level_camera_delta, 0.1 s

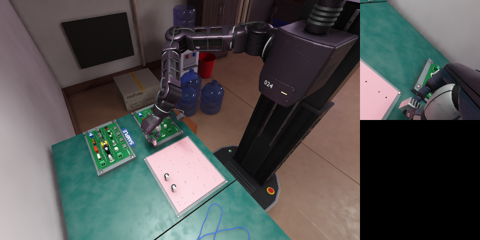R -103 559 424, 0 100 -1, -84 0 -55, 1, tips 13 28 104, 14 47 105, 5 37 54, -9 34 50, -17 33 45. Base. Camera 640, 1 73 69, 100 -1 0

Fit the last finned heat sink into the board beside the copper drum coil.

R484501552500500500499t501511497i501490496m500500499r500501499l500501499 B500500500
